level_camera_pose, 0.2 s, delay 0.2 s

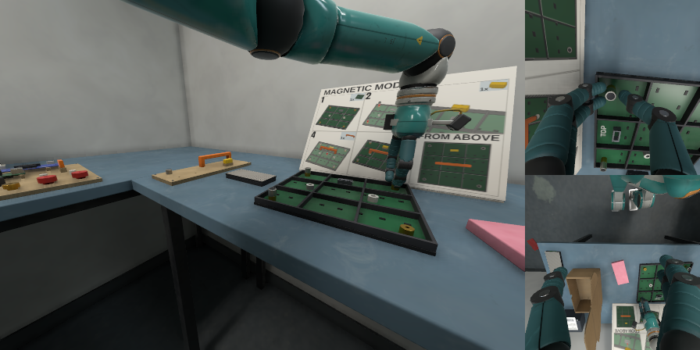R 232 -144 -9, 0 100 0, -84 0 54, 126, tips 0 -75 146, 12 74 147, -12 74 147. L 293 109 365, 0 100 1, -50 0 -86, 17, tips 0 17 146, 12 -17 147, -12 -17 147. Base. Head 33 16. Camera 941, 0 27 96, 100 0 0
R558464248500600500416500554126t500500500i500500500m500500500 L573527341500600501450500414017t500500500i500500500m500500500 B500500500 E500500

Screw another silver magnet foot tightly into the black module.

L574527341500600501539501408020t500501500i500499500m500498500 E499500
